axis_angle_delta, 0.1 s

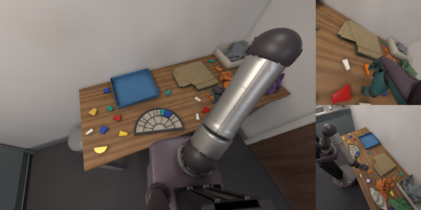R 449 -263 77, 0 1 -100, 99 -12 0, 36, tips 15 12 124, 15 82 126, 6 43 74, -10 40 66, -21 39 60. Base. Camera 8 147 804, 49 -4 -87, -7 -100 0

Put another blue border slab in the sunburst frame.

position: 0.7 -9.0 -0.8; rotation: -0.67 0.14 0.73 0.7; gripper: 3.6; thumb: 0.0 0.0 0.0; index: 0.0 0.0 0.0; middle: 0.0 0.1 -0.1; ring: 0.0 0.0 0.0; little: 0.0 0.0 0.0
